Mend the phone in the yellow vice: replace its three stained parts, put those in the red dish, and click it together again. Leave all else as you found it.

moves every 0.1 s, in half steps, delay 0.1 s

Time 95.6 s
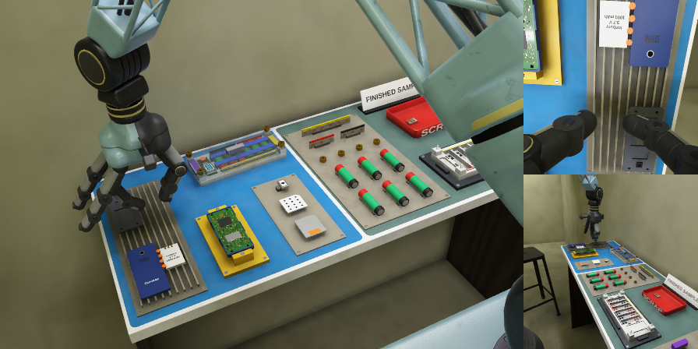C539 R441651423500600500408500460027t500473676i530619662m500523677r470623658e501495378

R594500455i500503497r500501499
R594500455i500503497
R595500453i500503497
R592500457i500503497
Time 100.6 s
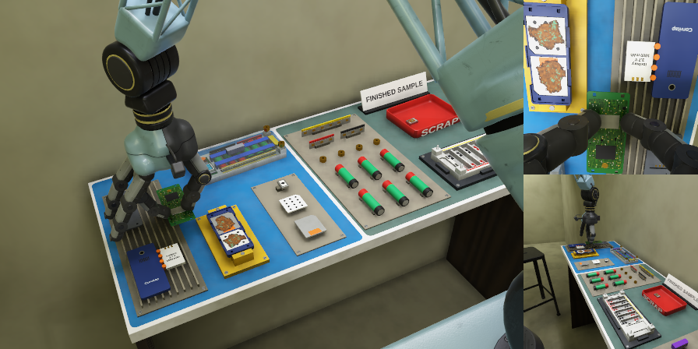C539 R448651420500600499408500460019t500478676i530611668m500520678r470610668e505491377

R471538516
R491534506
R497524500
R501512498
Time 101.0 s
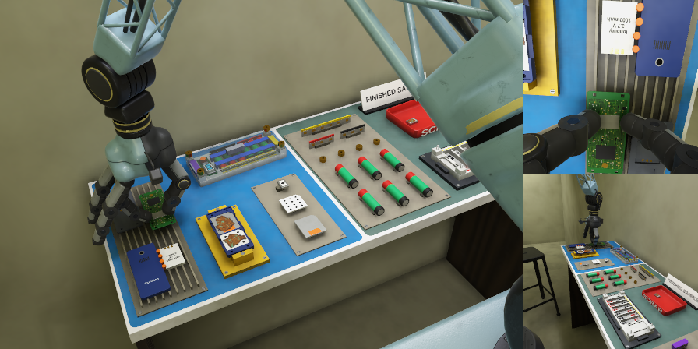C539 R440658424500600499409500460019t500478676i530611668m500520678r470610667e499499381

R503506500
R502502501
hold
hold
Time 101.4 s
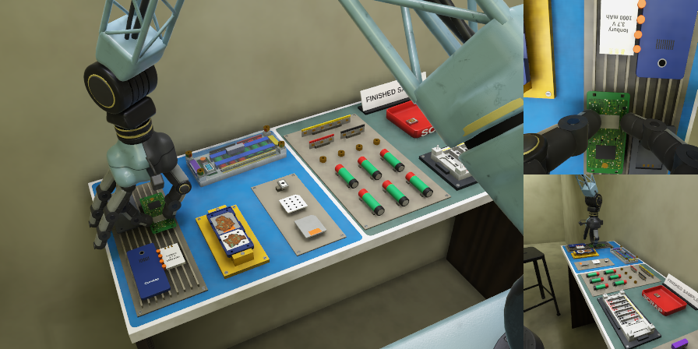C539 R440660424500600500409500460019t500478676i530611668m500520678r470610667e499500381

R500502500
R500504500500502500500
R500506500
R500506500
R500506500
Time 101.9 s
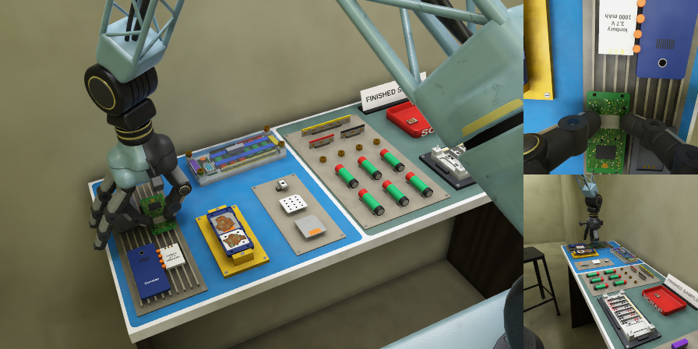C539 R440661424500600500408500460019t500478676i530611668m500520678r470610667e498501381

R500506500
hold
R502502501
hold
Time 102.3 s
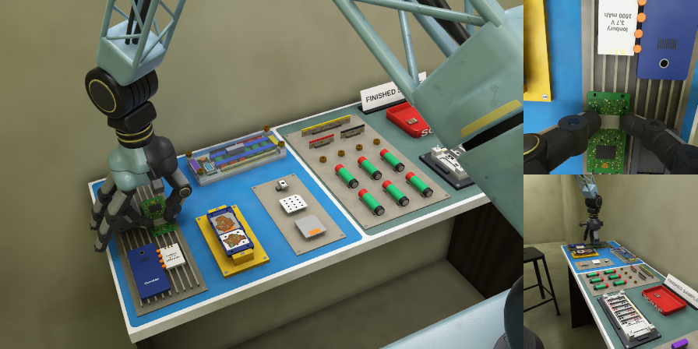C539 R440662424500600500408500460019t500478676i530611668m500520678r470610667e498501382

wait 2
R500500500
R500498500m500496499r500501500
Rt500501499i500503498m500498499r500504498
Rt500497500i500509493m500502500r500510493
Rt500494500i500513490m500505500r500511491
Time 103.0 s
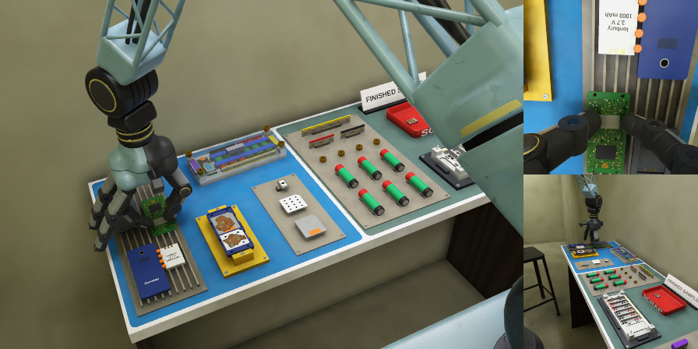C539 R440662424500600500408500460020t500478676i530612667m500521678r470613666e498501382

Rt500494500m500506500r500510492
hold
Rm500502500
hold
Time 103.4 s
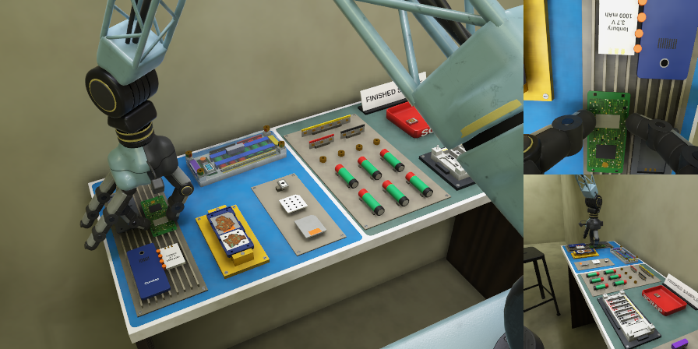C539 R440662424500600500408500460031t500472676i530625657m500526678r470625657e498501382

hold
R501488498
R501474498t500501500m500499500
R505456496t500502500m500497500r500499501
R515450494t500503499i500497503m500496499r500494505
R546458479t500501500i500500499m500500501r500501500
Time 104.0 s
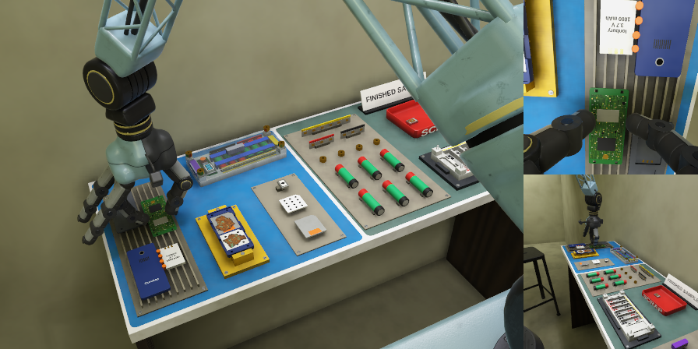C539 R440657424500600500408500460030t500472676i530625657m500525678r470624657e500498380

R575474464i500501499
R594488455i500502498m500501501
R596496455
R595502456
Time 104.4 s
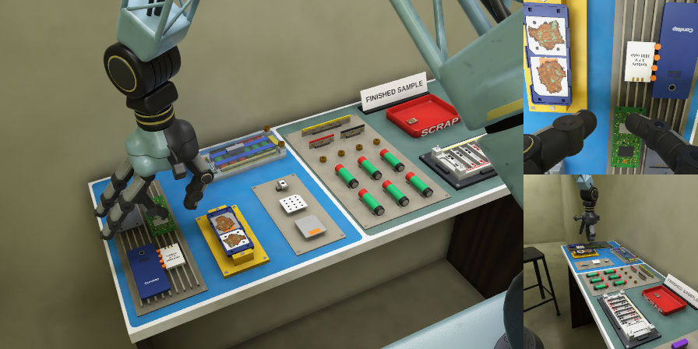C539 R454651417500600500408500460029t500473676i530625657m500525679r470624657e508488375

R592502457
R575506464
R552510477
R527516488
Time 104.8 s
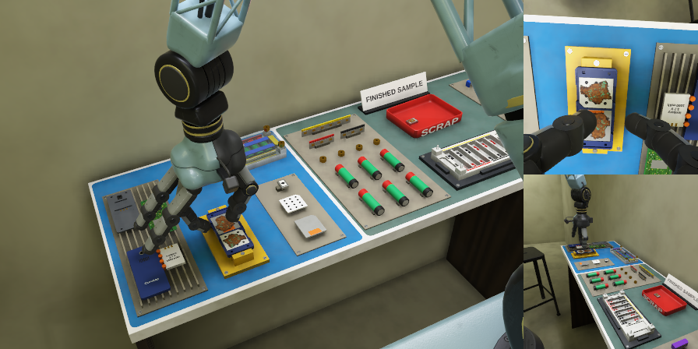C539 R472651408499600500408500460028t500473676i530625657m500525678r470625657e516481372

R511516496
R504512498
R500508500
R500504500
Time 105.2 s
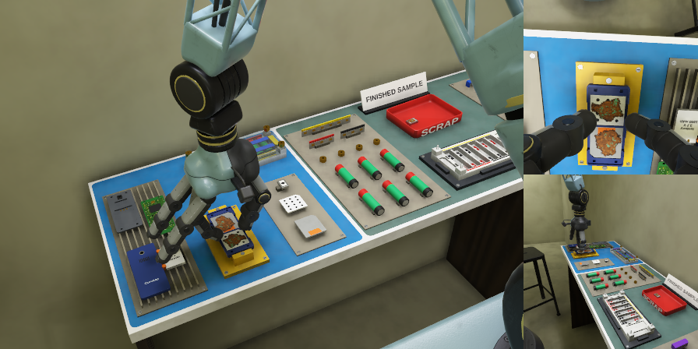C539 R476654407500600500408500460028t500473676i530625657m500525678r470625657e516481373

hold
hold
R500506500501498498500
R500512500
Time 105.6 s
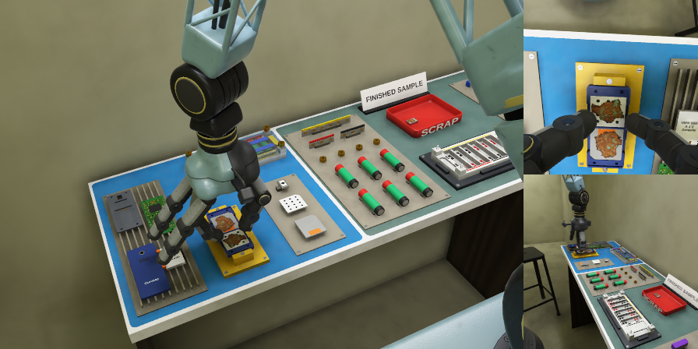C539 R476655407500600500408500460028t500473676i530625657m500525678r470625657e516482373

R498516499
R500512500t500501500m500497499
R502508501t500504500m500494499
R502504501t500504500m500494500
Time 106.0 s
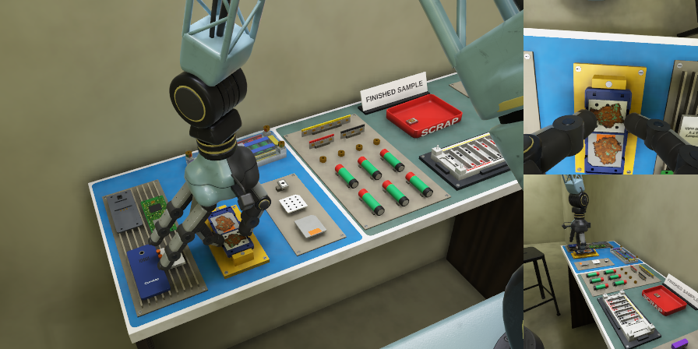C539 R476658407501600500409501459027t500474676i530625657m500523678r470625657e514484374

Rt500504500
Rt500504500m500496500
R500502500t500504500
R500502500t500501500m500497499
Rt500503498i500496504m500493497r500496504
Rt500504498i500493506m500492497r500493506
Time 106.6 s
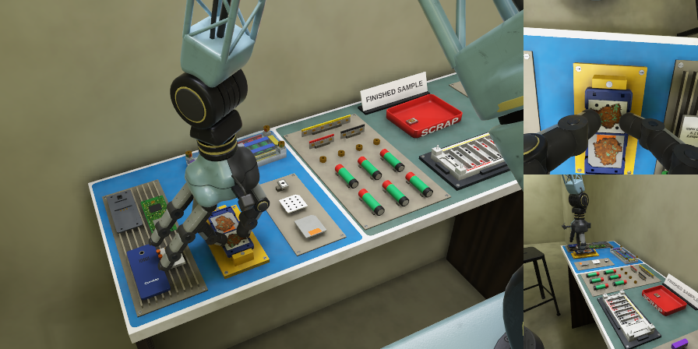C539 R476658407501600500409501460018t500478676i530625657m500519678r470625657e514484374

Ri500493506r500493506
R502498501i500492506r500492506
R502494501i500492506r500492506
R500490500i500492506r500492506
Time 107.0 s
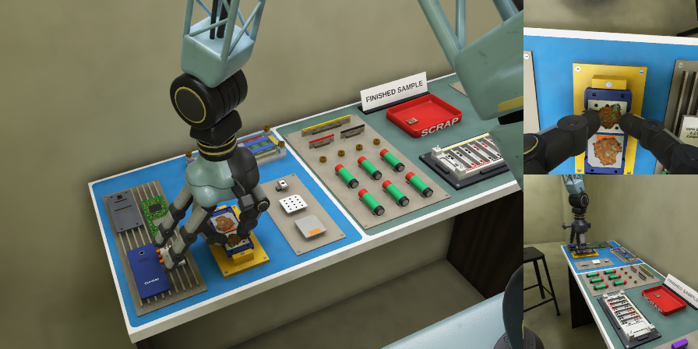C539 R476658407501600500409501460018t500477676i530617663m500519678r470617663e514484374

R501490498i500492505r500492505
R501492498
R500496500i500496502r500495503e498498496
Ri500495503r500494503e497500498
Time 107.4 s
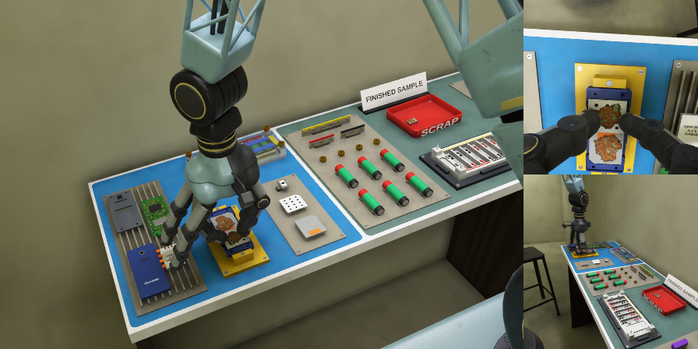C539 R476656407501600500409501460018t500477676i530607670m500519678r470607670e515483374

hold
Ri500495502r500496502
R500496500
R500490500
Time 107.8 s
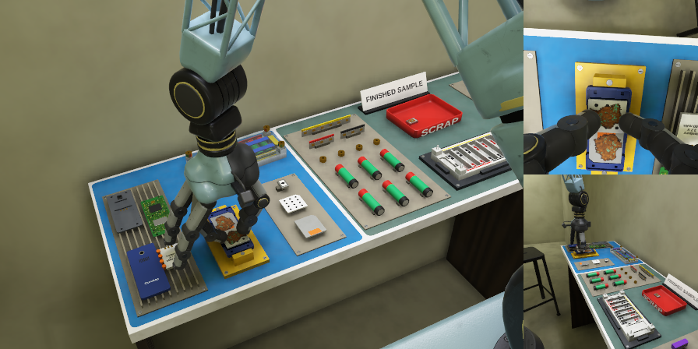C539 R476656407501600500409501460018t500477676i530602673m500519678r470601673e514483373

R500482500
R504476501
R511466508
R523460520
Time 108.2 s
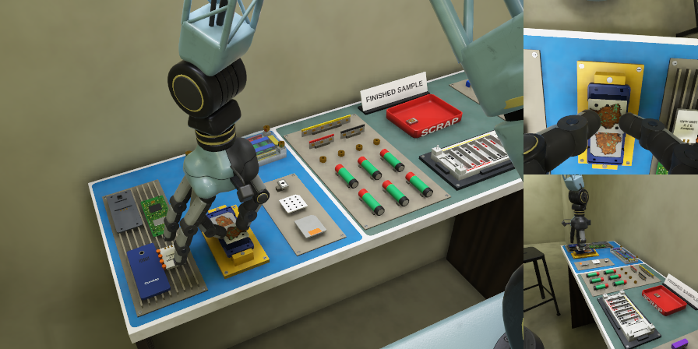C539 R476653407501600500409501459018t500477676i530600673m500519678r470601673e516480372

R549470542
R576488562499500502500
R594498578
R600500583499498502500
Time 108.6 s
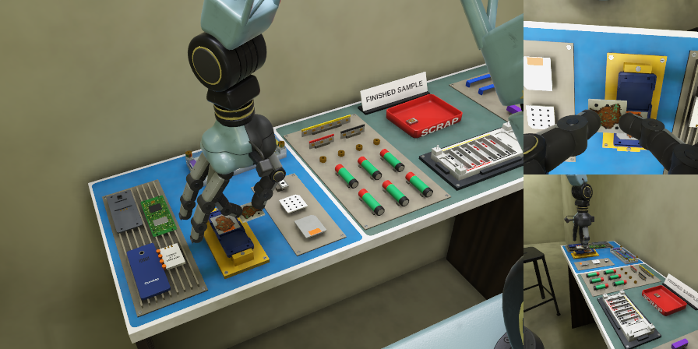C539 R485647415500600500409500459018t500477676i530600673m500519678r470601673e526477373

R601500585499498502500
R602500584
R602500584499500502500e572518531
R602500584
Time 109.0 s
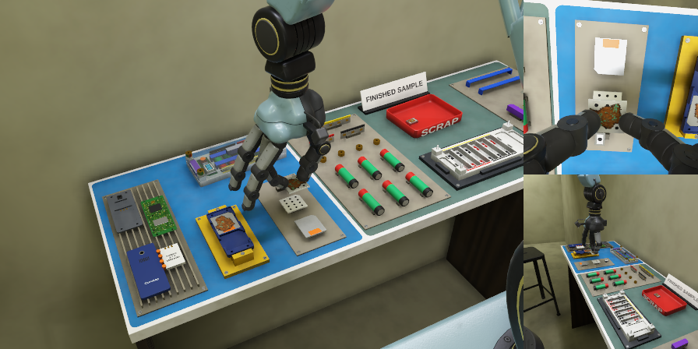C539 R506647432499600499409499459018t500477676i530600673m500519678r470601673e543480381

R602502584499498502500
R604502585
R602500584
R600500583502500501500
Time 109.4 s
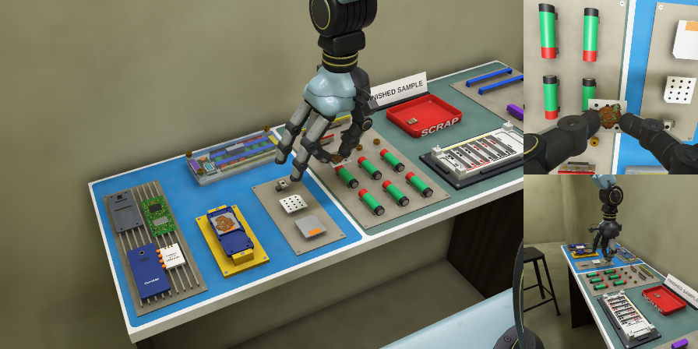C539 R528647450497600498409497458018t500477676i530600673m500519678r470601674e559486387

R600500583
R604500585502498501500
R601500585499498502500
R599500584
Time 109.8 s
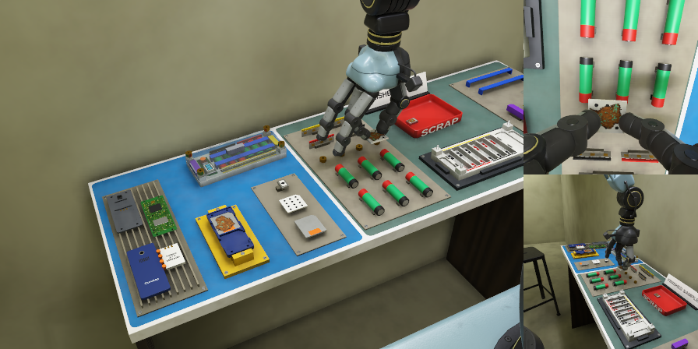C539 R551647470496600498410495457018t500477676i530600673m500519678r470601674e577496394

R601500585
R600500583502498501500
R597502580
R592506577
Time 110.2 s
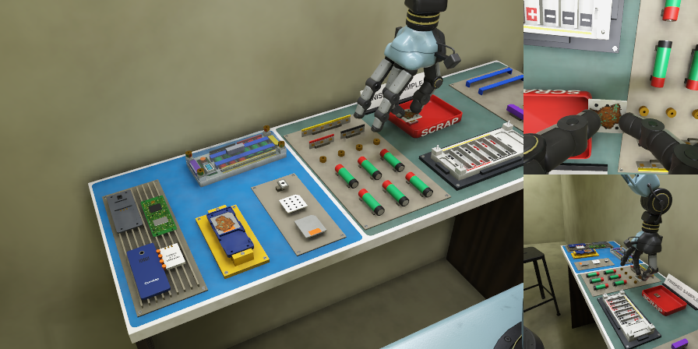C539 R570647485495600497410494456018t500477676i530600673m500519678r470601674e586505398

R572518561502500501500
R547528540
R524532521500500500500
R507526508
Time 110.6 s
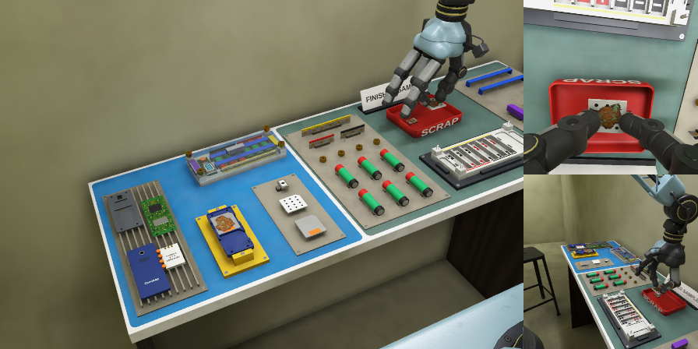C539 R586650498493600496411493456018t500477676i530600673m500519678r470601674e593518403

R500518500
R498508499
hold
hold
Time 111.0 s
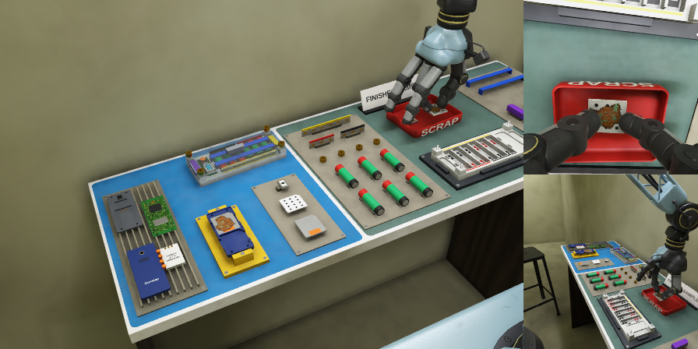C539 R587655499494600496411493456018t500477676i530600673m500519678r470601674e594521405

R500500500
hold
R500502500
R500508503
R500516503502498501500
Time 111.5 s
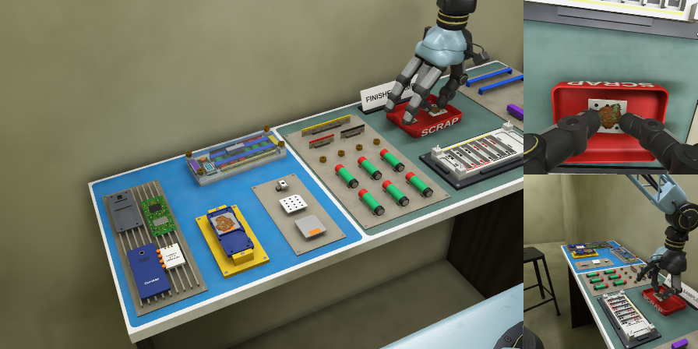C539 R587655499494600496411493456018t500477676i530600673m500519678r470601674e594521405

R500524503
R500528500
R500524500
R498518499
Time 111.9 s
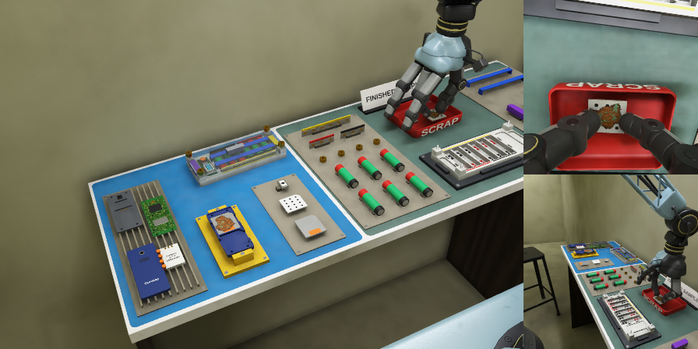C539 R587659499493600497411493455018t500477676i530600673m500519678r470601674e594524406

R501512498
R501510498
R500506500
hold
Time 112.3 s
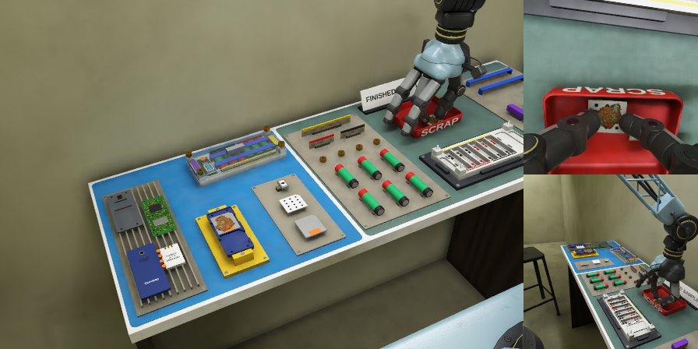C539 R587662499493600497411493455018t500477676i530600673m500519678r470601674e594526407

hold
Rt500504499i500502499m500493498r500502499
Rt500501500i500511494m500498499r500511493
R500498500t500498500i500519488m500503500r500519488
Rm500504500r500519487
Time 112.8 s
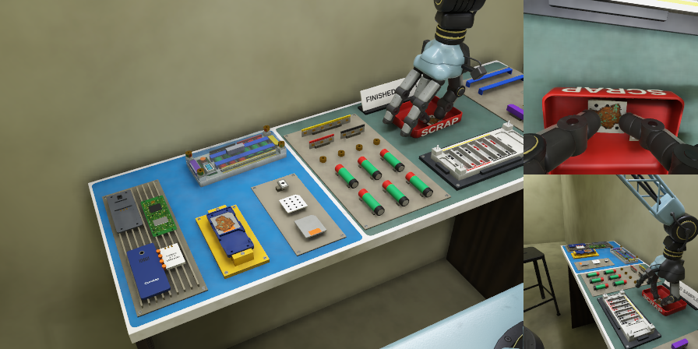C539 R587663499493600497411493455018t500477676i530603672m500519678r470604672e594526407

R500500500t500497500i500513490m500505500r500513489
Rt500498500i500509493m500503500
Rt500499500m500501500r500505496
hold
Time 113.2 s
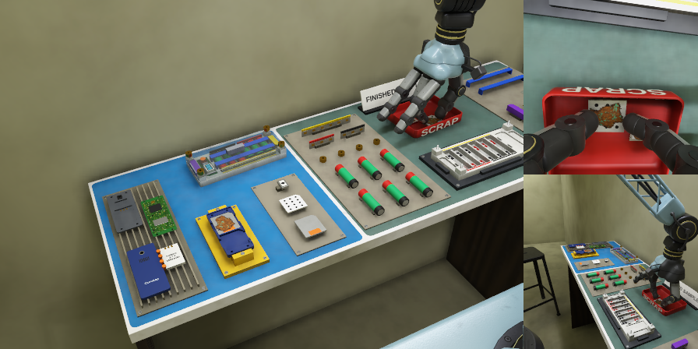C539 R587663499493600497411493455025t500475676i530623659m500523678r470620661e594526407

hold
R500488500
R498474499t500498500m500502500
R498454499
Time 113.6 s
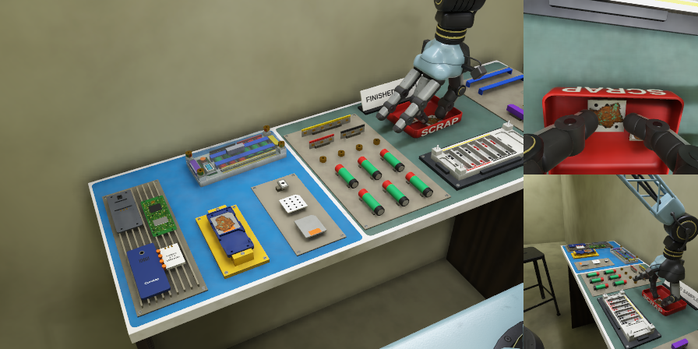C539 R587662499493600497411493455025t500475676i530625657m500523678r470623658e594526407

R494440495m500501500
R471438476
R442446454
R414468431500502497500
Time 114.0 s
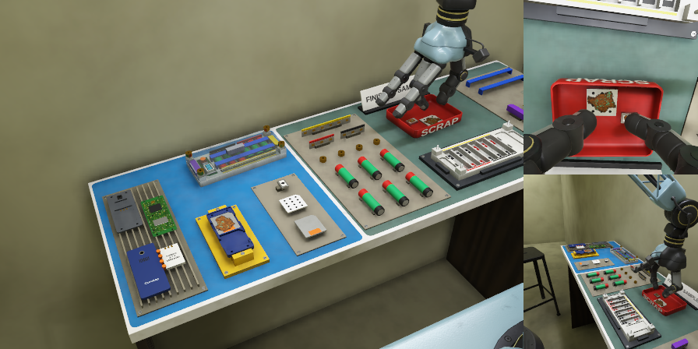C539 R584651497493600497411493455028t500473676i530625657m500525678r470623658e593517403

R402488421
R394500415
R395500417500502500500
R394500415
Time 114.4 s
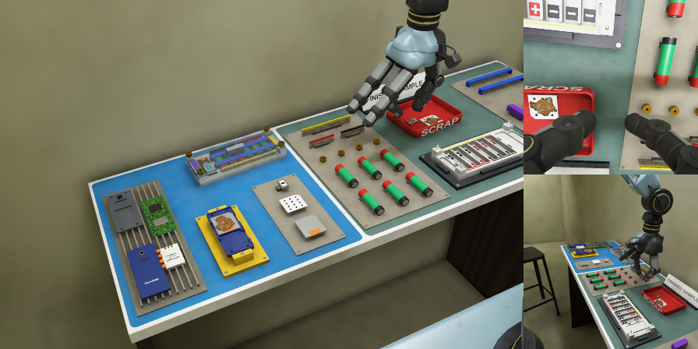C539 R565647482495600498410494456028t500473676i530625657m500525678r470623658e584502397

R394500415498502499500
R395500417
R395500417498502499500
R394500415
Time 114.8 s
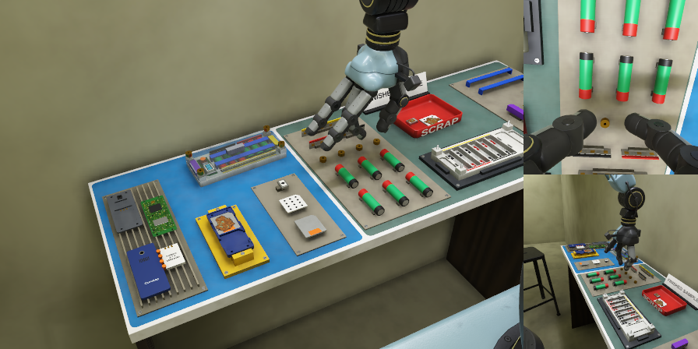C539 R543647464496600498410496457028t500473676i530625657m500525678r470623658e571492392

R394498415500500500500
R394498415500500500500
R395502417500502500500
R403512423
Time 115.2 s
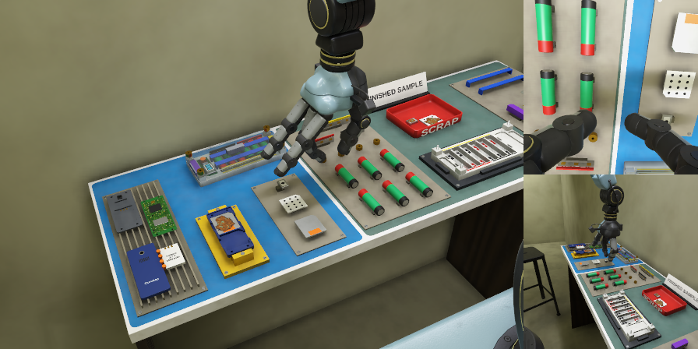C539 R521647447497600499409497458028t500473676i530625657m500525678r470623658e556485386

R416524432498502499500
R445536456
R471542478
R495538494500502500500
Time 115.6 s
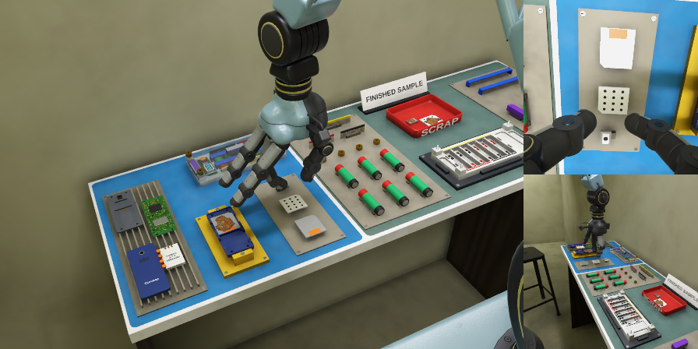C539 R503651433498600499409498459028t500473676i530625657m500525678r470623658e542484384

R500526500
R498514499
R500508500
hold
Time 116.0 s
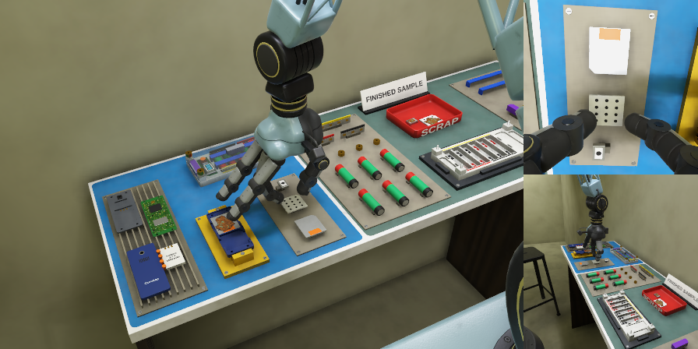C539 R502658432498600499408498460028t500473676i530625657m500525678r470623658e539487387

hold
hold
R503504502
R503510502
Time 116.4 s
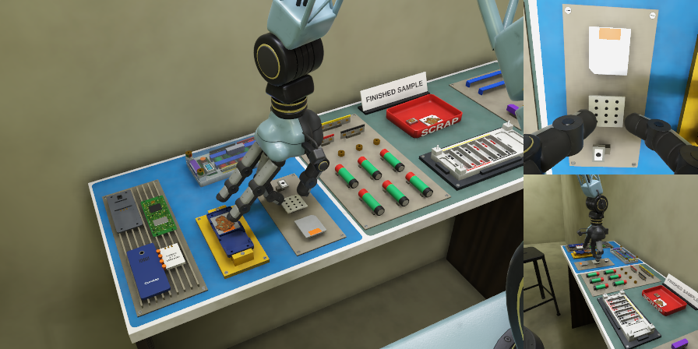C539 R502658432498600499408498460028t500473676i530625657m500525678r470623658e539488387

R503512502
R500512500t500501500m500498500r500501499
R500508500t500505500m500495500
R500506500
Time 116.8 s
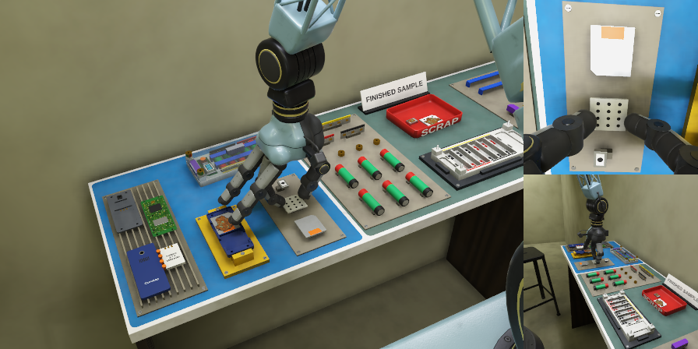C539 R503661433498600499408497460027t500473676i530625657m500524678r470623659e538489389

Rt500505500m500495500r500502498
Rt500505500m500495500
Rt500501500m500498499
Rt500502499i500497503m500495498r500500499
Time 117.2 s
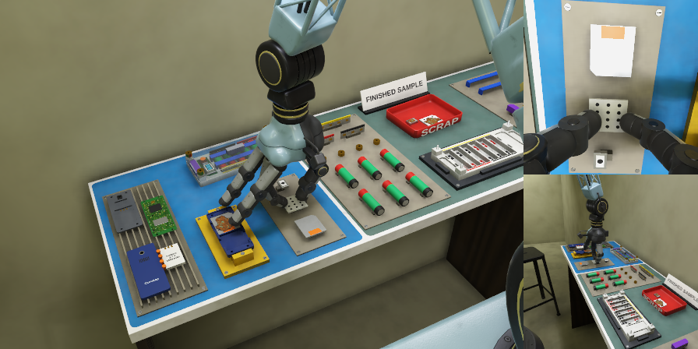C539 R503661433498600499408498460018t500478676i530625657m500520679r470622659e538490389

Ri500495505r500498502
Ri500494505r500497502
Ri500495504r500499501
R500496500
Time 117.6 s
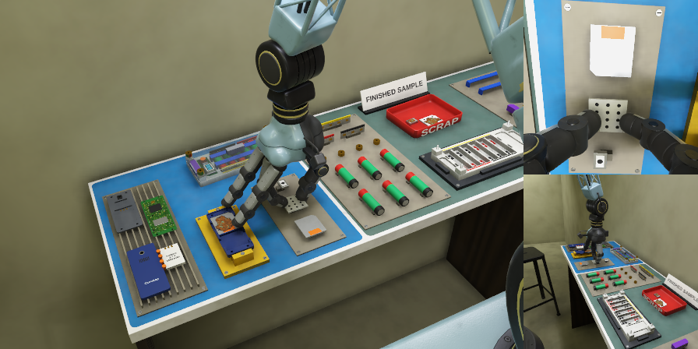C539 R503661433498600499408498460018t500478676i530616664m500519678r470616665e538490389

R501490498
R501482498i500502498r500500499
R498476499e499482484
R494464495r500499501
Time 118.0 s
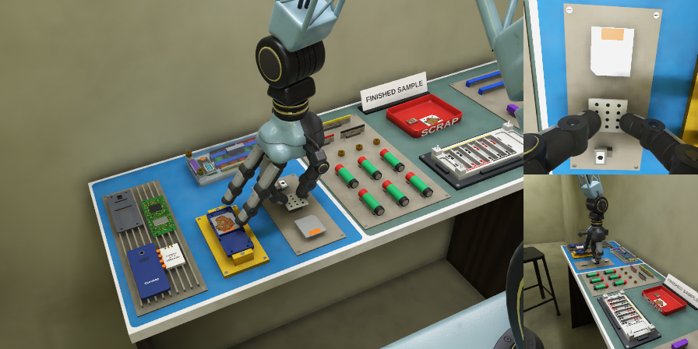C539 R503658432498600499408498460018t500478676i530613667m500519678r470616664e539488388

R485456486i500504497r500495504
R464464465
R442480444r500499500
R428492433500500497500r500501499
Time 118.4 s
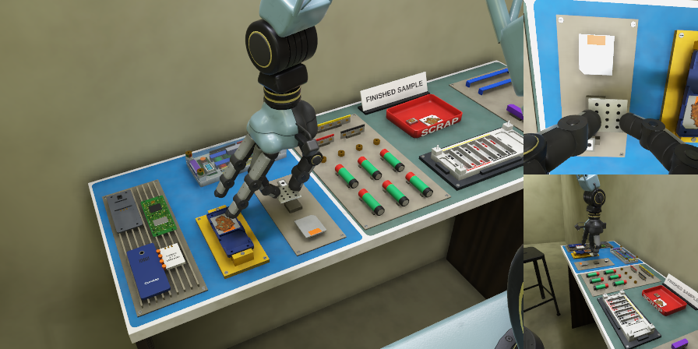C539 R496651426498600499408497460018t500478676i530614666m500519678r470612667e535482381

R427498430r500499500
R429500432
R432504434500498500500
R444510448501498498500
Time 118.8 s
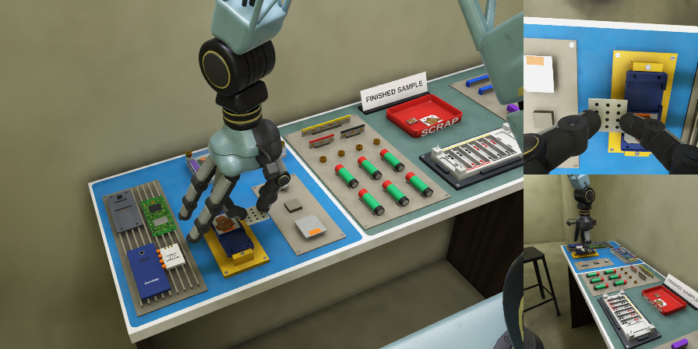C539 R483651413499600499408499460018t500478676i530614666m500519678r470611667e525480376

R464518465
R482522484
R495518494500500500500
R500512497
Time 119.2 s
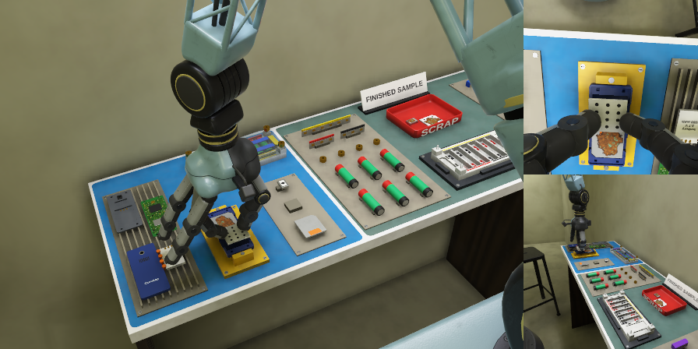C539 R476654407500600500408500460018t500478676i530614666m500519678r470611667e516481373

R500508500
hold
R502500501
hold
